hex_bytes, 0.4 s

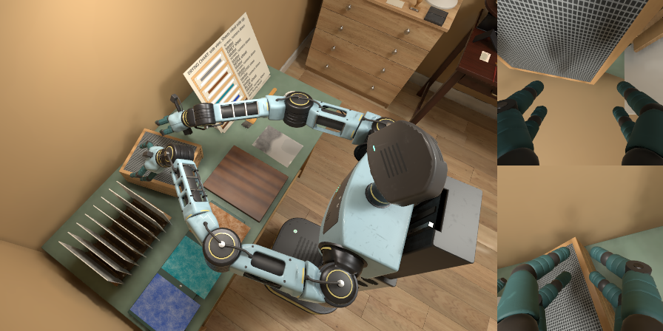R -277 881 611, -75 62 24, 56 38 74, 24, tips 18 -20 131, 19 20 131, -19 20 131, -19 -20 131. L -330 881 452, -70 67 23, -18 15 -97, 90, tips 19 53 131, 19 -53 131, -19 -53 131, -19 53 131. Base. Camera 1853, 3 89 45, 100 -4 0

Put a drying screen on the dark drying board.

7B383B83F800800800C8A80080080080080080080080080080080080084D81583E800800800322800800800800800800800800800800800800800800800
